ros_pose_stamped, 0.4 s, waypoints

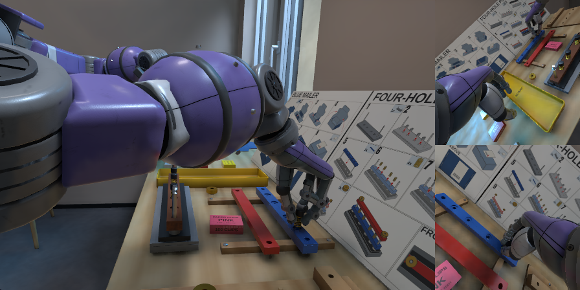R 663 -125 51, 0 0 -100, 99 13 0, 3, tips 15 38 124, 24 54 125, 6 56 125, -10 43 55. L 495 247 133, 0 0 -100, -89 45 0, 36, tips 15 -21 124, 24 -72 125, 6 -72 125, -10 -40 66. Base. Camera 448 -521 247, 18 97 -19, 98 -18 4
right_pose: {position: {x: 0.6629, y: -0.1250, z: 0.0510}, orientation: {x: -0.659, y: -0.753, z: 0.002, w: 0.001}}
right_gripper: {position: 0.0029}
right_thumb: {thumb_x: 0.0152, thumb_y: 0.0375, thumb_z: 0.1238}
right_index: {index_x: 0.0240, index_y: 0.0544, index_z: 0.1250}
right_middle: {middle_x: 0.0056, middle_y: 0.0564, middle_z: 0.1252}
right_ring: {ring_x: -0.0100, ring_y: 0.0430, ring_z: 0.0554}
left_pose: {position: {x: 0.4953, y: 0.2473, z: 0.1331}, orientation: {x: -0.525, y: 0.851, z: 0.001, w: 0.002}}
left_gripper: {position: 0.0356}
left_thumb: {thumb_x: 0.0147, thumb_y: -0.0215, thumb_z: 0.1242}
left_index: {index_x: 0.0238, index_y: -0.0724, index_z: 0.1251}
left_middle: {middle_x: 0.0060, middle_y: -0.0717, middle_z: 0.1252}
left_ring: {ring_x: -0.0100, ring_y: -0.0405, ring_z: 0.0659}
base: {forward: 0.0000, left: 0.0000, turn_left: 0.000}

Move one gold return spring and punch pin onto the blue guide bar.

right_pose: {position: {x: 0.6629, y: -0.1250, z: 0.0450}, orientation: {x: -0.658, y: -0.753, z: 0.001, w: 0.001}}
right_gripper: {position: 0.0000}
right_thumb: {thumb_x: 0.0161, thumb_y: 0.0467, thumb_z: 0.1209}
right_index: {index_x: 0.0231, index_y: 0.0499, index_z: 0.1229}
right_middle: {middle_x: 0.0054, middle_y: 0.0516, middle_z: 0.1230}
right_ring: {ring_x: -0.0100, ring_y: 0.0422, ring_z: 0.0560}
left_pose: {position: {x: 0.4956, y: 0.2471, z: 0.1331}, orientation: {x: -0.528, y: 0.850, z: -0.002, w: 0.000}}
left_thumb: {thumb_x: 0.0148, thumb_y: -0.0210, thumb_z: 0.1242}
left_index: {index_x: 0.0233, index_y: -0.0730, index_z: 0.1251}
left_ring: {ring_x: -0.0101, ring_y: -0.0409, ring_z: 0.0656}
base: {forward: 0.0001, left: 0.0002, turn_left: 0.000}
